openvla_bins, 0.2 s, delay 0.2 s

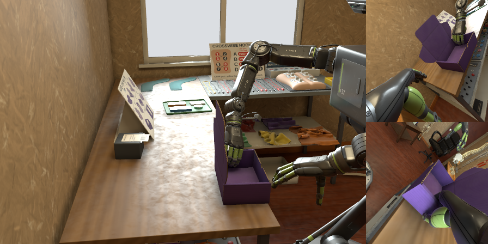R 196 157 1414, -20 92 33, 10 36 -93, 5, tips 15 47 123, 21 67 125, 4 67 124, -12 67 121, -27 68 109. L 314 188 973, -21 87 45, 84 39 -37, 96, tips 15 13 123, 21 -105 124, 4 -106 125, -13 -107 121, -28 -104 102. Base. Camera 1447, -2 -93 -36

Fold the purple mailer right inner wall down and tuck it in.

128 128 128 128 128 128 0 128 128 128 128 128 128 128 128 128 128 128 128 128 128 128 128 128 128 128 128 128 255 128 128 128 128 128 128 128 128 128 128 128 128 128 128 128 128 128 128
